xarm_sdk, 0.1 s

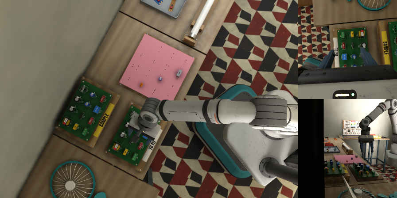R 370 510 159, -20 45 -87, 91 42 0, 69. Camera 373 453 1430, 7 -5 -100, -61 -79 0
arm.set_servo_cartesian([370.3, 509.6, 158.6, 179.8, -29.3, 114.8])
arm.set_gripper_position(537)

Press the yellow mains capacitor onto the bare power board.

finish()
